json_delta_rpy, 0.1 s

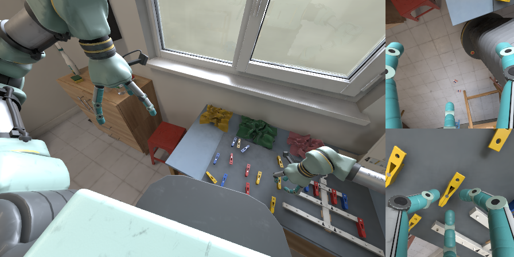R 410 -335 45, 0 3 -100, -7 -100 -3, 35, tips 0 -26 147, 22 12 147, -22 13 147. L 340 299 419, 0 0 -100, 0 -100 0, 142, tips 0 82 147, 71 -41 147, -71 -41 147. Base. Camera 99 22 679, 62 18 -76, 28 -96 0

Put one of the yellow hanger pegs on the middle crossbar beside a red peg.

{"right": {"position": {"x": -0.1, "y": -0.2, "z": -3.6}, "grip": 0.24, "thumb": {"thumb_x": 0.0, "thumb_y": 2.1, "thumb_z": -0.1}, "index": {"index_x": -2.2, "index_y": -1.1, "index_z": -0.1}, "middle": {"middle_x": 1.8, "middle_y": -1.3, "middle_z": -0.3}}}
